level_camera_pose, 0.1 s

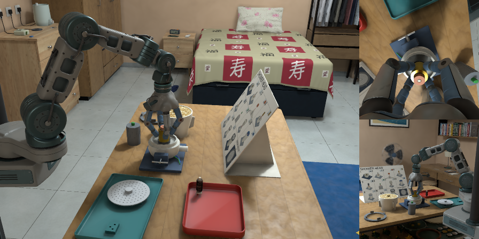R -51 562 1132, 1 100 1, -26 -1 97, 36, tips 0 -27 158, 27 0 158, 0 29 157, -28 0 157. Base. Camera 675, 0 41 91, 100 -1 0
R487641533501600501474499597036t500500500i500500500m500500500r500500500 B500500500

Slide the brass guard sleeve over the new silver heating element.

R487640533501600501474499597042t500496500i504500500m500504500r496500500
